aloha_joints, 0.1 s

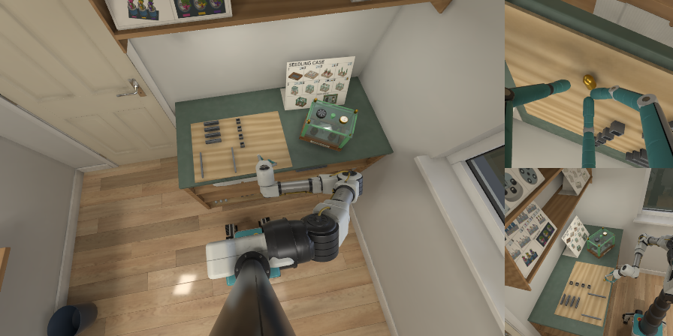R joints 40 47 -91 126 2 -85 8, 487 -152 58, 59 -10 -80, 17 99 0, 19, tips 0 -36 200, 8 4 200, -3 1 196. Torso joints 503. Base. Camera 30 -17 1162, 36 -6 -93, -17 -99 0
[0.693, 0.823, -1.592, 2.203, 0.037, -1.482, 0.142, 0.11, 0.000, -0.036, 0.200, 0.008, 0.004, 0.200, -0.003, 0.001, 0.196, 0.503, 0.000, 0.000, 0.000]

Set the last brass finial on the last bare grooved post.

[0.693, 0.823, -1.592, 2.202, 0.037, -1.482, 0.142, 0.13, 0.000, -0.035, 0.200, 0.008, 0.004, 0.200, -0.008, 0.004, 0.199, 0.503, 0.000, 0.000, 0.000]
